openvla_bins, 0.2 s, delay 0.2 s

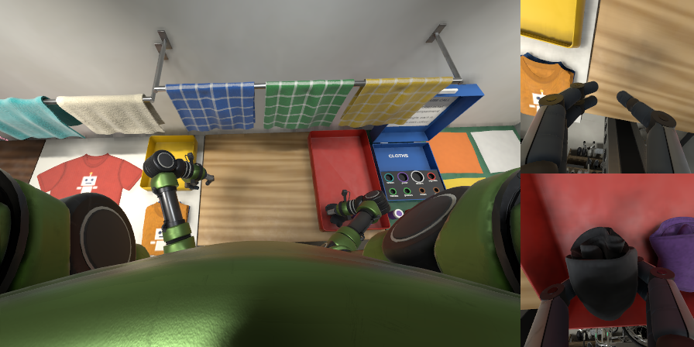R 360 192 970, 0 36 93, 100 -2 1, 24, tips 0 -21 146, 12 20 147, -12 20 147. L -241 42 846, -1 36 93, 98 -16 7, 26, tips 0 22 146, 12 -21 147, -12 -21 147. Base. Head 0 69. Camera 1015, 0 -36 -93

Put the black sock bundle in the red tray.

128 128 128 128 128 128 42 128 128 128 128 128 128 128 128 128 128 128 128 128 128 128 54 128 128 128 128 128 128 128 128 128 128 128 128 128 128
